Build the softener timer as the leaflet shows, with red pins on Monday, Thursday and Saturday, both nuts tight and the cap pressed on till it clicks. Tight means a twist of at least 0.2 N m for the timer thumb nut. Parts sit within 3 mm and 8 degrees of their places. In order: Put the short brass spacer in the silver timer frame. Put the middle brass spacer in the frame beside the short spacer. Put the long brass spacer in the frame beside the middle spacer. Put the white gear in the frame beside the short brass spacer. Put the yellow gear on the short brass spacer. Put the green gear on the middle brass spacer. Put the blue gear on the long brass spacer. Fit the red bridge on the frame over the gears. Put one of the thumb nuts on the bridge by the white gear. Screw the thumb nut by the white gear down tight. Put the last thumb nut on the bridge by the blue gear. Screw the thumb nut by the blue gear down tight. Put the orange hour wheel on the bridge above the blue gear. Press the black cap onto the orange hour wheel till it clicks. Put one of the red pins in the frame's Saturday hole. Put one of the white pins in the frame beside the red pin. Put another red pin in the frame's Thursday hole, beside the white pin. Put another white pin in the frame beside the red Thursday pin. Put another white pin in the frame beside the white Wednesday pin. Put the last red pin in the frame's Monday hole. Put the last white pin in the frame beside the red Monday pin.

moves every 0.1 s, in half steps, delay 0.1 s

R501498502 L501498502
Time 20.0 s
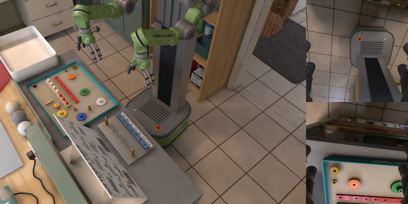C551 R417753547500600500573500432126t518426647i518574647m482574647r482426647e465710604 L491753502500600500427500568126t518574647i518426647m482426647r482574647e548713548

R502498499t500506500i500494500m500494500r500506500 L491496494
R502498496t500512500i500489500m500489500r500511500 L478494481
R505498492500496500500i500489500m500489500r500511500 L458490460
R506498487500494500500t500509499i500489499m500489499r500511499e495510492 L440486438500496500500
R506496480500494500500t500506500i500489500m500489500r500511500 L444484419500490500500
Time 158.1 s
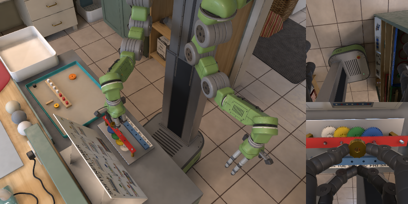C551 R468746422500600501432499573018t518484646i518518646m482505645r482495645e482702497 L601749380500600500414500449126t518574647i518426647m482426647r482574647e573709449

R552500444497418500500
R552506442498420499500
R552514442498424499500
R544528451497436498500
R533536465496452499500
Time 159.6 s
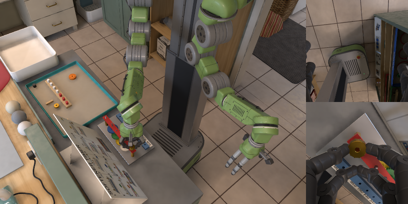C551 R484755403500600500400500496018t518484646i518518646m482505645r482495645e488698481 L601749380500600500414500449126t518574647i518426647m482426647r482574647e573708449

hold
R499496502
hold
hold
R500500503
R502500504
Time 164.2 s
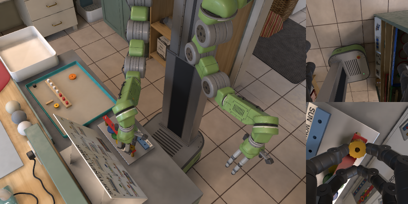C551 R480758401500600500463500407018t518484646i518518646m482505645r482495645e486711476 L601749381500600500414500449126t518574647i518426647m482426647r482574647e573708449

R498494493500440500500t500499500
R499492489500412500500t500499499i500502499m500501499r500499499
R501490486499394502500t500499499i500502499m500502499r500498499
R506490487498386499500t500496500i500506500m500507500r500493500
R508492486498384499500t500492500i500508500m500515501r500485501
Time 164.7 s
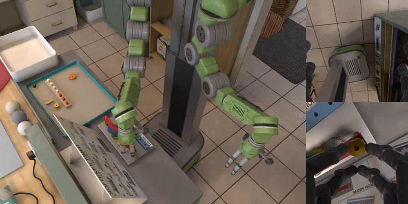C551 R480757398500600500522501402024t519480646i518520646m482507645r482492645e486708474 L601749380500600500414500449126t518574647i518426647m482426647r482574647e573708449

R512496489500382500500i500505500m500514501r500486501
R515498491500382500500t500497500i500501500m500511501r500489501
R517498495500382500500t500502500i500498500
R517498501500382500500
R517498504498382499500
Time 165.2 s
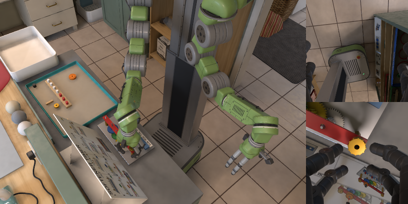C551 R483756395500600501595500470036t519474646i518525646m482523646r482477646e487703471 L601749380500600500414500449126t518574647i518426647m482426647r482574647e573708449

R518498507498384499500
R517498511500384500500
R514498514500382500500
R512498517500382500500
R509500517500382500500
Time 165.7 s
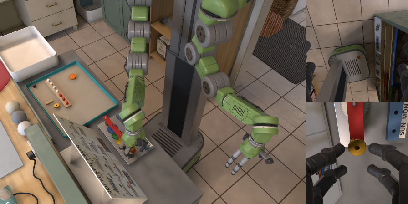C551 R487756396500600500574500567033t519476646i518524646m482524646r482476646e489702473 L601749381500600500414500449126t518574647i518426647m482426647r482574647e573708449

R505498519500384500500
R504498521500382500500
R498498522500382500500
R495500522500382500500
R491498518500384500500
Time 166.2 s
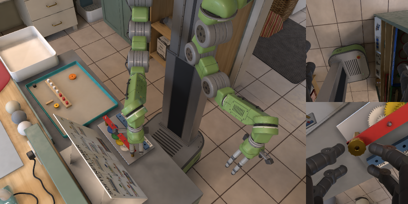C551 R488756400500600500479500598033t519476646i518524646m482524646r482476646e490702477 L601749381500600500414500449126t518574647i518426647m482426647r482574647e573708449

R489500517500384500500
R484502513500382500500
R484506510500382500500
R484508507500382500500
R483508505500390500500
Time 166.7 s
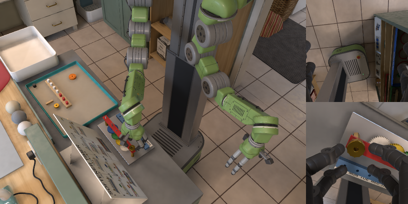C551 R485757403500600500405500531033t519476646i518524646m482524646r482476646e488701480 L601749381500600500414500449126t518574647i518426647m482426647r482574647e573708449

R489504504500430500500
R495500503500472500500
hold
hold
R503498502500502500500t500502500i500498500m500497500r500503500
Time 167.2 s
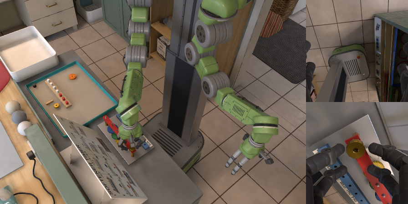C551 R483758403500600500402500479033t519476646i518524646m482524646r482476646e487699481 L601749381500600500414500449126t518574647i518426647m482426647r482574647e573708449

R503496502500504500500t500504500i500496500m500495500r500505500
R502498504500506500500
R502498504500514500500t500504500i500496500m500495500r500505500
R507498503500554500500t500504500i500496500m500496500r500504500
R514498501500596500500t500504500i500496500
